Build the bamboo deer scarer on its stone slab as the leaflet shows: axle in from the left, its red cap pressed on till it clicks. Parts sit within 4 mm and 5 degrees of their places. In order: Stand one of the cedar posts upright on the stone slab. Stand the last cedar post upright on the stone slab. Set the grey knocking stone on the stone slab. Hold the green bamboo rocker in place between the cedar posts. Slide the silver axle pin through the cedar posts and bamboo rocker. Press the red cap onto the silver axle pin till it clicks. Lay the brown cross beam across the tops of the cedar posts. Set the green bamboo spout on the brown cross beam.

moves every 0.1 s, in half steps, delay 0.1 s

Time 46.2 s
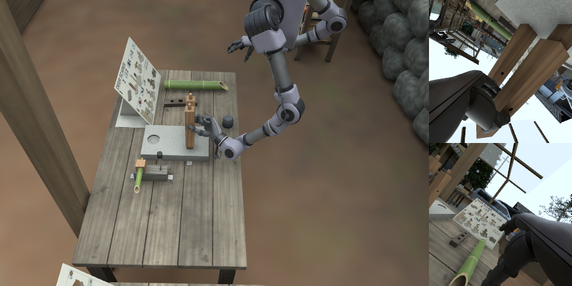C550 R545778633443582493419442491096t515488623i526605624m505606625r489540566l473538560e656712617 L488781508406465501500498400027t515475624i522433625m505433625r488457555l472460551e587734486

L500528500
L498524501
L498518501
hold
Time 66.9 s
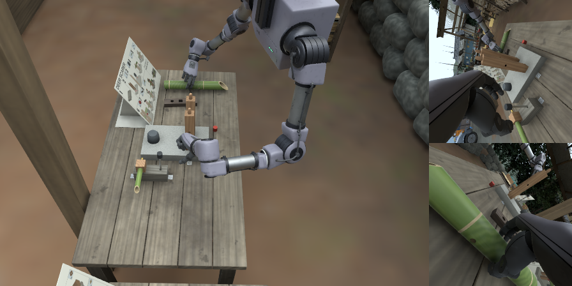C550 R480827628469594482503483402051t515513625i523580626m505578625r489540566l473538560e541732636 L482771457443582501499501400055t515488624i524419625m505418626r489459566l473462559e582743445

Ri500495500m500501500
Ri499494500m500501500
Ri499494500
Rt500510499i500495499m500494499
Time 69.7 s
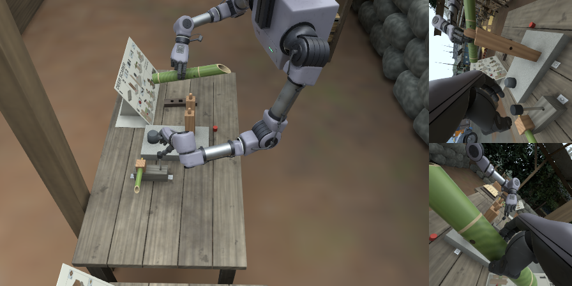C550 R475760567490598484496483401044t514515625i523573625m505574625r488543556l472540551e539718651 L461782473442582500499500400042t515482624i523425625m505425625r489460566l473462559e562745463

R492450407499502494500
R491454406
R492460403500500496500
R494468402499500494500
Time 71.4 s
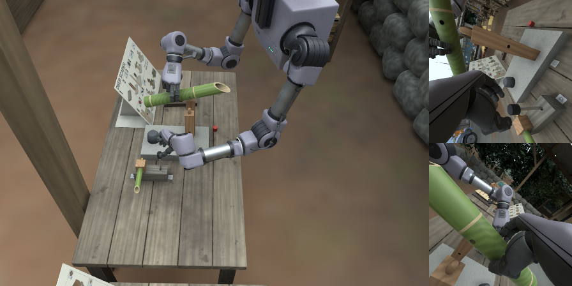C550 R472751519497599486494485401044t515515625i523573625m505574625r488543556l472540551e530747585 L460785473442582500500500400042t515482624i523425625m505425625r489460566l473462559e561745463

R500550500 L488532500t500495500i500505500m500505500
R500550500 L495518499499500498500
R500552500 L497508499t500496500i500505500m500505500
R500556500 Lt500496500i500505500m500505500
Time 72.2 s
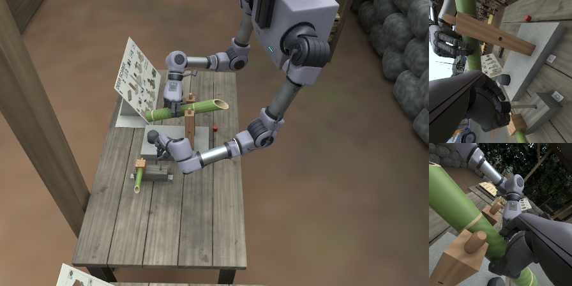C550 R472775519497599487494487401044t515515625i523573625m505574625r488543556l472540551e539749586 L457792473443582500500500400025t515475624i522434625m505434625r489460566l473462559e558744464

R500560500 Lt500496500i500505500m500505500
R500554500 Lt500501500i500501500m500505500
R500542500 Lt501491498i500504499m500503499r500500499
R500532500 Lt503473490i499512495m500510494r500500497l500500498
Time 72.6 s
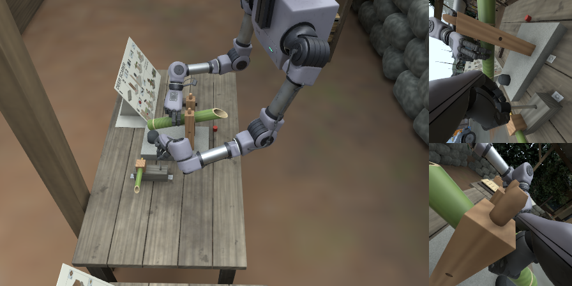C550 R472788519497599487494487401044t515515625i523573625m505574625r488543556l472540551e542749586 L457792473443582500500500400020t515474625i522438626m505439626r489460566l473462559e558744464

R500522500 Lt505458480i498520491m500516490
R500512500 Lt505457478i498522490m500519489r500500497l500500497
Li498523490m500521489r500500497
Lt506459479l500500498
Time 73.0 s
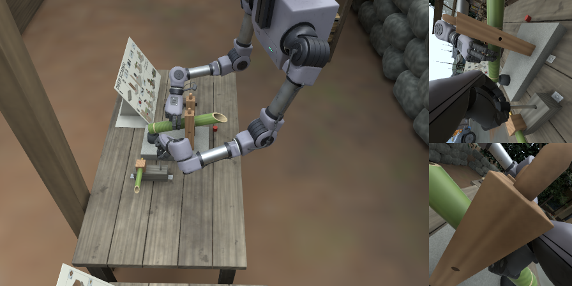C550 R472794519497599487494487401044t515515625i523573625m505574625r488543556l472540551e542749586 L458792473443582500500500400016t514470623i522439625m505439625r489460563l473462557e558744464

Lr500500497l500500498
Lr500500497l500500498
R500500500 L500498500
L500486500r500499497l500499498
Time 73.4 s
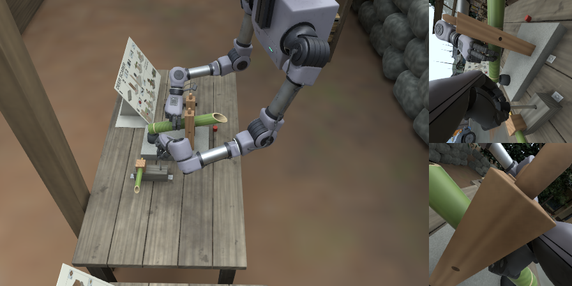C550 R472794519496599487494487401044t515515625i523573625m505574625r488543556l472540551e542749586 L457792473443582500500500400016t514470624i522439625m505439625r489460559l473462554e558744464

Rt507547482 L500474500
L500458500
L500446500t507459479r500499499l500499498
L497442499
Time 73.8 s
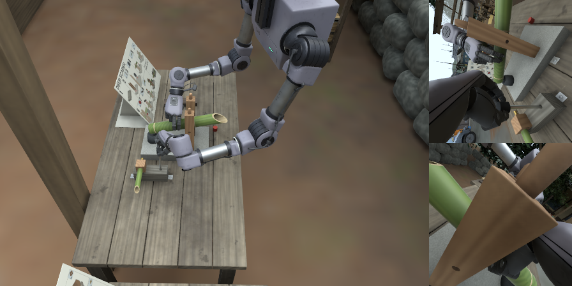C550 R472794519497599487494487401044t516515625i523573625m505574625r488543556l472540551e542749586 L458785473443582500500500400016t514470624i522439625m505439625r488459557l473461553e558744463

L499444498502500499500
L501454497508496498500
L504466495515492494500
L508478493522488487500
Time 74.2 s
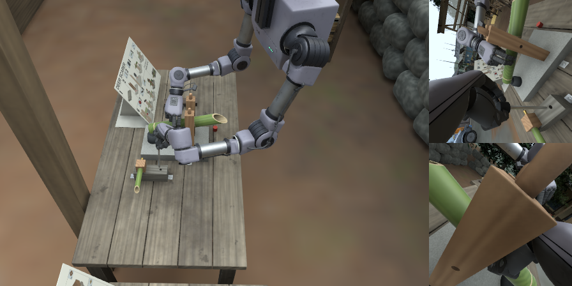C550 R472794519497599487494487401044t517515625i523573625m505574625r488543556l472540551e542749586 L458774473444583502502504400016t514470624i522439625m505439625r488458556l472460551e558743462

L507488489528484484500
L511496487529484483500
L514500485529484483500
L518502483528482484500
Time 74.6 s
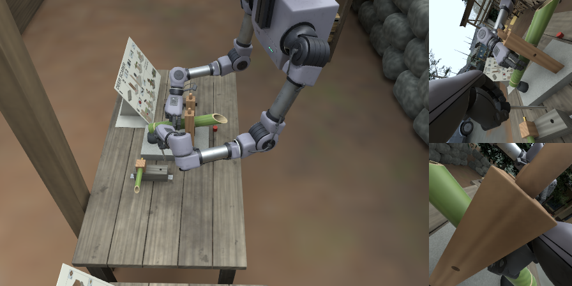C550 R472794519496599487494487401044t517515625i523573625m505574625r488543556l472540551e542749586 L460772471454588514515523404016t514470624i522439625m505439625r488458556l472461551e558742458

L519506482528482484500
Rt504547482 L523510480530484485500
L525514479530484485500
L525516479529484483500
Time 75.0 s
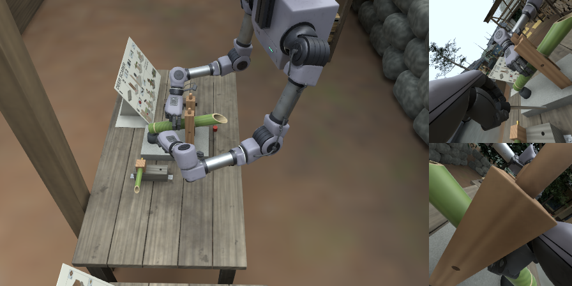C550 R472794519497599487494487401044t516515625i523573625m505574625r488543556l472540551e542749586 L465774467462588528531541414016t514470624i522439625m505439625r488458556l472461551e562742453

L525518479529484483500
L526518478529482483500
L527520479528482484500
L526522480528484484500
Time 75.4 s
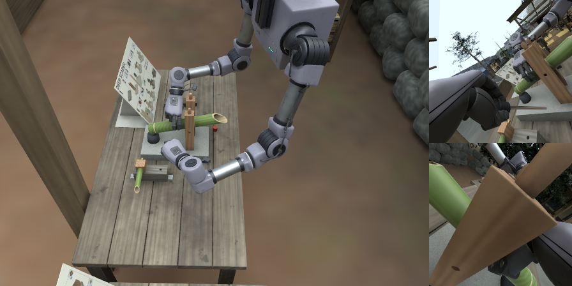C550 R472794519497599487494487401044t516515625i523573625m505574625r488543556l472540551e542749586 L471777463469585543547553430016t514470624i522439625m505439625r488458556l472461551e567742450

L526522480529484483500
L527522482528484484500
L528522484528484484500
L527522487529482483500
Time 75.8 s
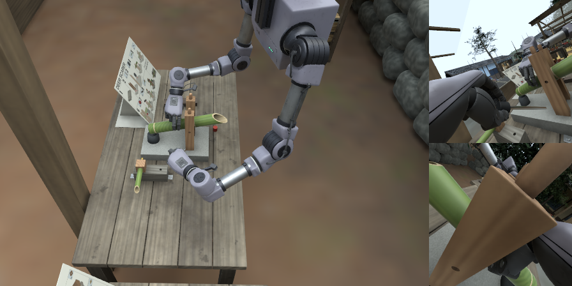C550 R472794519497599487494487401044t516515625i523573625m505574625r488543556l472540551e542749586 L478782459473577557562559449016t514470624i522439625m505439625r488458556l472461551e571743449

L523522489529482483500
L522522490528484484500
L519518493529484486500
Rt503547482i498476493 L519516496529484486500
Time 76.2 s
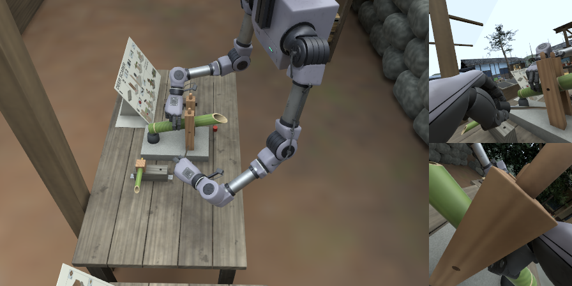C550 R472794519497599487494487401044t516515625i523573625m505574625r488543556l472540551e542749586 L483786457474566570575560471015t514470624i522439625m505439625r488458556l472461551e575744449

L517516502529484483500
L512512505528484484500
L510512506526484485500
L509508504519488489500
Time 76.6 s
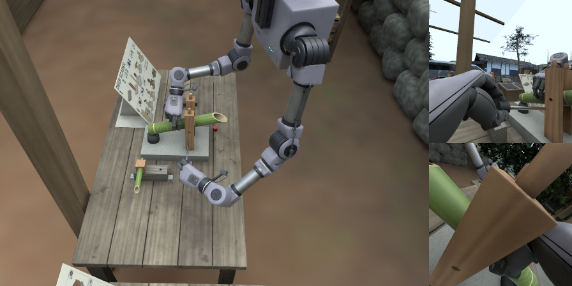C550 R472794519497599487494487401044t513515624i523573625m505574625r488543556l472540551e542749586 L486789458472553580584554494015t514470624i522439625m505439625r488458556l472461551e578745452

L506504503512494493500
hold
L498500501502498499500
Rt507547483
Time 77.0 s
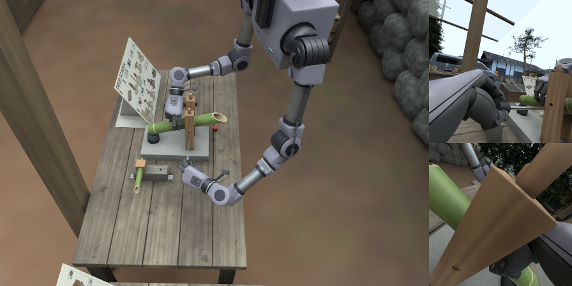C550 R472794519497599487494487401044t513515624i523573625m505574625r488543556l472540551e542749586 L487790459471548583587550502015t514470624i522439625m505439625r488458556l472461551e580746454

hold
hold
R500498500501502502500 L498500501503502501500
R500496500 L498500504504504500500
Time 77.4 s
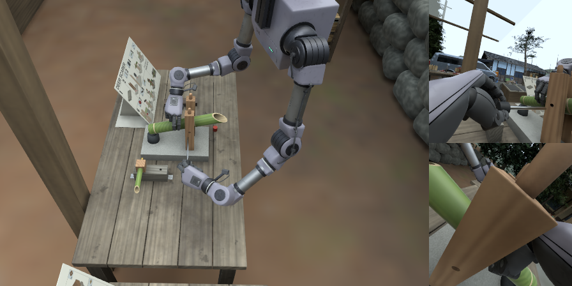C550 R472794519496599487494487401044t515515625i523573625m505574625r488543556l472540551e542749586 L487790459470548583587550502015t514470624i522439625m505439625r488458556l472461551e580746454

R500498500500502500500 L497500506507504500500t508459479m500522488r500499499l500499500
R500498500 L497500511509504499500
L498500513507504500500
L498500513504504500500
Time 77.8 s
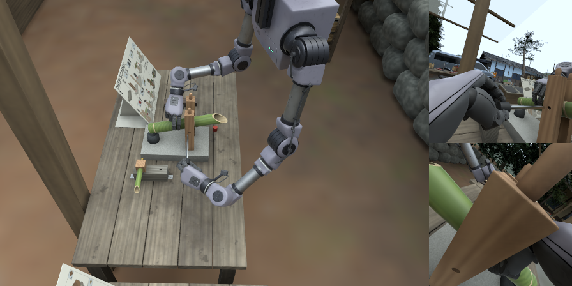C550 R473794519496599487493487401044t515515625i523573625m505574625r488543556l472540551e543749586 L487790461473543586587550503015t516470624i522439625m505440625r488457555l472460551e577746454

L499500514
L500500516
L502500515
L500500512
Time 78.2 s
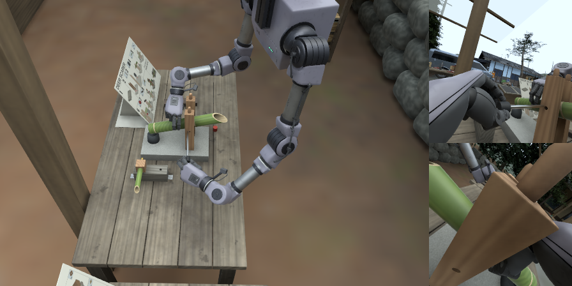C550 R473794519496599487493487401044t514515625i523573625m505574625r488543556l472540551e543749586 L487790464474542587587549502015t516470624i522439625m505440625r488457555l472460551e577746456

L498500508
hold
hold
Rt508548482 L500500500
L500500493
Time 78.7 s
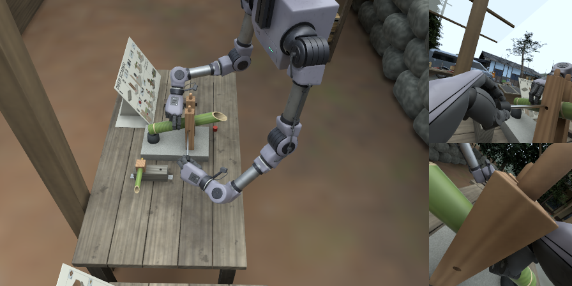C550 R473794519496599487493487401044t513514624i523572625m505574625r488543556l472540551e543749586 L487790464474542587587549502015t516470624i522439625m505440625r488457555l472460551e577746457

L499500487
L499500482
Lt505458478m500520488
L500500496
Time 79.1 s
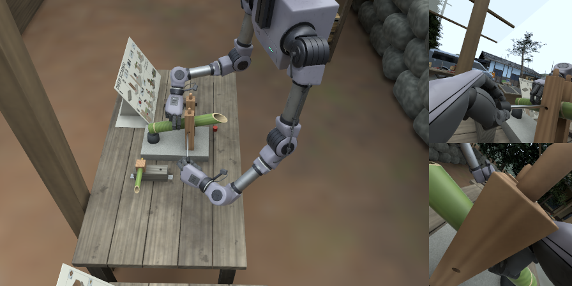C550 R472794519496599487493487401044t515515625i523573625m505574625r488543556l472540551e543749586 L487790462474542587587550502015t516470624i522439625m505440625r488457555l472460551e576746455

hold
hold
hold
L500500500500502500500
R498500501501498502500 L498500501500506500500
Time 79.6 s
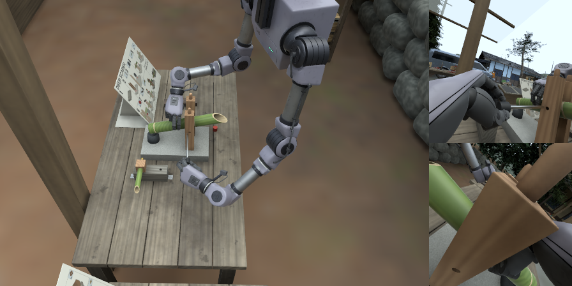C550 R473794519496599487493487401044t515515625i523573625m505574625r488543556l472540551e543749586 L487790461474542587587549502015t516470624i522439625m505440624r488457555l472460551e576745455

L496500500498508501500
R498498501500498500500 L495500503498508501500
L499500510
L500500516
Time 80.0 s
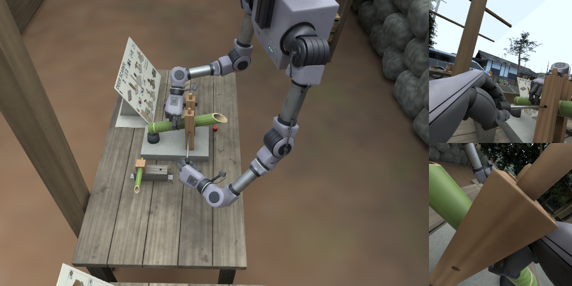C550 R472794519495599487494487401044t515515625i523573625m505574625r488543556l472540551e543749586 L486790462478542588587550497015t516470624i522439625m505440624r488457555l472460551e573745454

L500500516
L500500512
L500500507
hold
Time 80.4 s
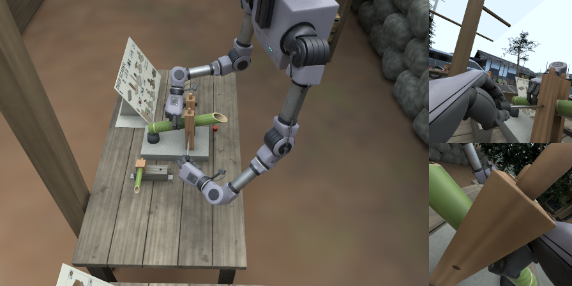C550 R472794519496599487494487401044t515515625i523573625m505574625r488543556l472540551e542749586 L486790465479542588587550497015t516470624i522439625m505440624r488457555l472460551e574745455

Lt504458479m500520489
hold
hold
L500500507
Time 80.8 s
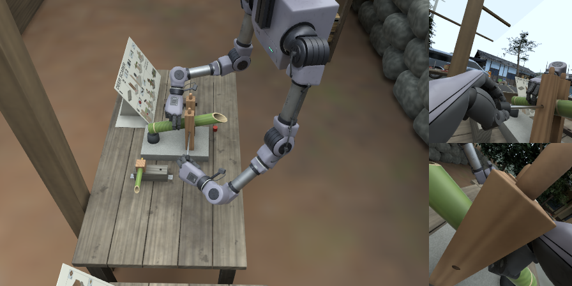C550 R472794519496599487494487401044t515515625i523573625m505574625r488543556l472540551e542749586 L486790465479542588587550497015t515470624i522440625m505440625r488457555l472460551e574746456

L499500519
L501500530
L501500537
L501500541
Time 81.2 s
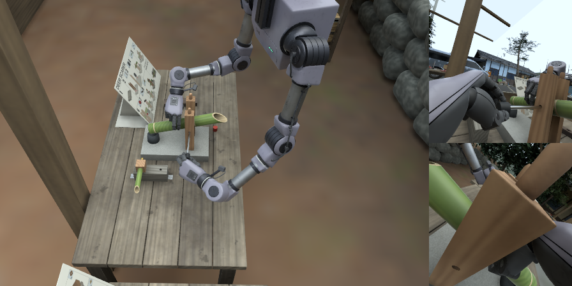C550 R472794519496599487494487401044t515515625i523573625m505574625r488543556l472540551e542749586 L486790469479542588587550497015t514470624i522440625m505440625r488457555l472460551e575746458

L500500544
L501500541
L501500541
L501500541
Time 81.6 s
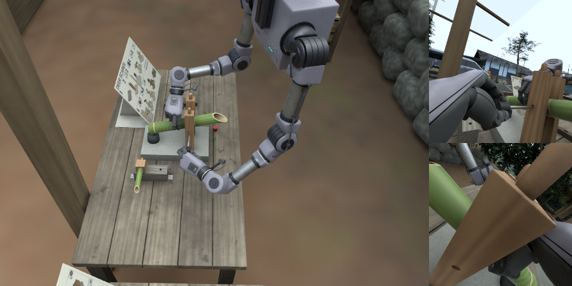C550 R472794519496599487494487401044t515515625i523573625m505574625r488543556l472540551e542749586 L486790478479542588587550497015t514470624i522440625m505440625r488457555l472460551e578748464

L499500542
L500498544t507458478
L502500543
L501500541
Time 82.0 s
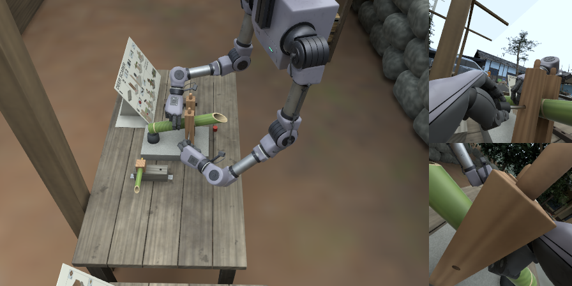C550 R472794519496599487494487401044t515515625i523573625m505574625r488543556l472540551e542749586 L486790487479542588587550497015t514470624i522440625m505440625r488457555l472460551e580749470

L500500539
L500500535
L501500530
L501502522
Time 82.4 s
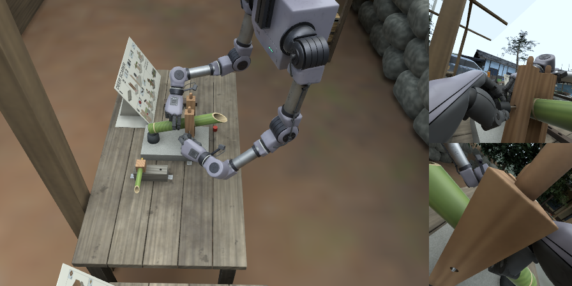C550 R472794519496599487494487401044t515515625i523573625m505574625r488543556l472540551e542749586 L486790495479542588587550497015t515470624i522440625m505440625r488457555l472460551e582749476

L499502514
hold
hold
hold
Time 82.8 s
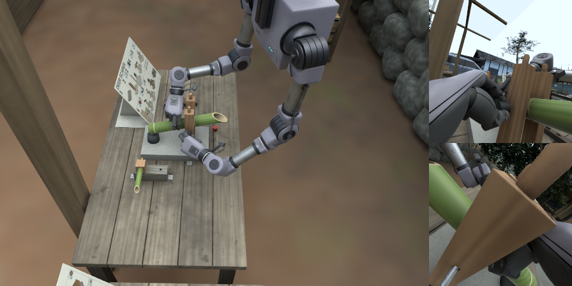C550 R472794519496599487494487401044t515514625i523573625m505574625r488543556l472540551e542749586 L486790499479542588587550497015t515470624i522440625m505440625r488457555l472460551e582749478

Rt503526495i499488498m500488497
R500498500t499500500i500499500m500499500
Rt500499500i500501500m500501500
hold
Rt500501500i500501500m500501500
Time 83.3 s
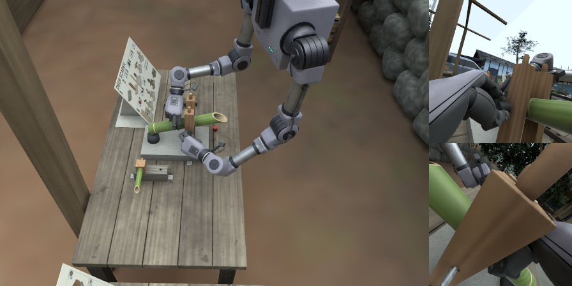C550 R472794519496599487494487401048t514512625i523574626m505575626r488543556l472540551e542749586 L486790499479542588587550497015t515470624i522440625m505440625r488457555l472460551e582749478

Rt501500500i500501500m500501500
Rt501497500i500505500m500505500
Rt501496499i501508500m500508500r500498505l500499504
Rt500495499i501510500m500510500r500499505l501497505
R501498502t500495500i501510500m500511500r500500506l501498506
